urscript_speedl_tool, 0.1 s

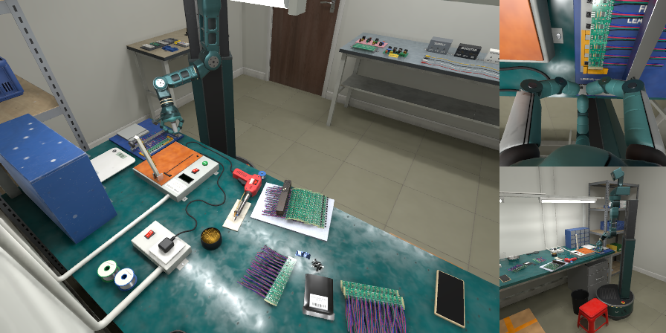R -374 770 1130, 3 100 3, -43 -2 90, 13, tips 0 -14 136, 13 7 137, -13 7 136. Base. Camera 1560, 0 66 75, 100 0 0

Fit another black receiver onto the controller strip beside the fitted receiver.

speedl(in_tool([-0.036, 0.022, -0.003, 0.07, 0.11, 0.50]), a=5)
rq_move(233)
set_thumb([0.000, 0.000, 0.000])
set_index([0.000, 0.000, 0.000])
set_middle([0.000, 0.000, 0.000])
set_base([0.000, 0.000, 0.00])
